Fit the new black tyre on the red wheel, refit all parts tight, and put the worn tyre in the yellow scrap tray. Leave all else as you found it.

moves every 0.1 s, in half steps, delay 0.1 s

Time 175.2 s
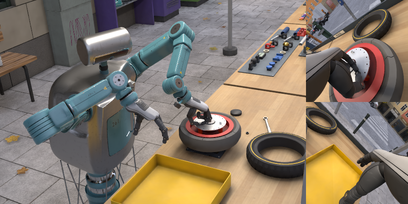C525 R483680571500600500589500455096t515488623i521606624m504606625e400650545 L533717648499600499406499465003t517466606i519442608m507455563e522638703

L497500501501396498500
L496498500501436498500
hold
L499498502500498500500
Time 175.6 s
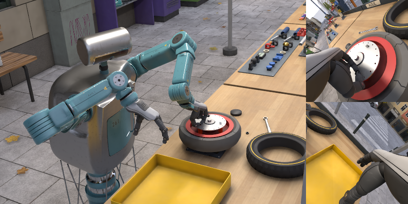C525 R484681571500600500589500455096t515488623i521606624m504606625e400650545 L533717648500600500435500424003t517466606i519442608m507455563e522643695

hold
Lt500498499i500503498
L500500500500504500500t500499500i500501500
L500500500500518500500t500501500i500499500
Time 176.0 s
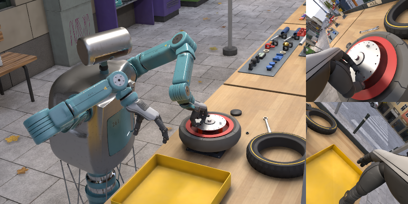C525 R484680571500600500589500455096t515488623i521606624m504606625e400650545 L533717648500600500435500424003t518466606i518442608m507455563e522643695

L502500501500558500500t500502500i500499500
L504500502500598500500t500503500i500498500
L504500502500618500500t500503500i500497499e517480589
L502498501497620501500t500503500i500496500
